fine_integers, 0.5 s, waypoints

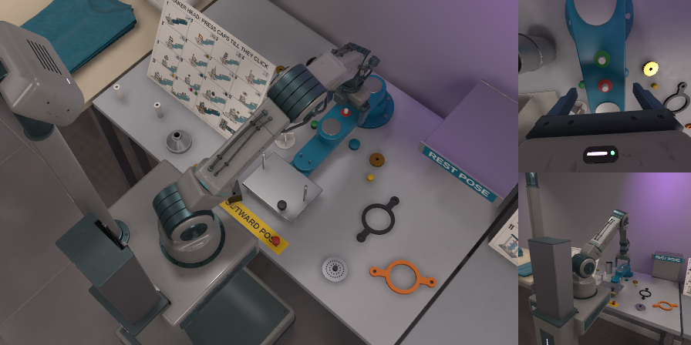R 622 -38 132, -1 0 -100, -1 -100 0, 104. Base. Camera -204 -522 1555, 32 33 -89, 68 -73 -3
62157,-3777,13174,31408,-100,-106,10422,0,0,0

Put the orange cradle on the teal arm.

62149,-3843,16385,31407,-90,-106,10422,1,0,-3
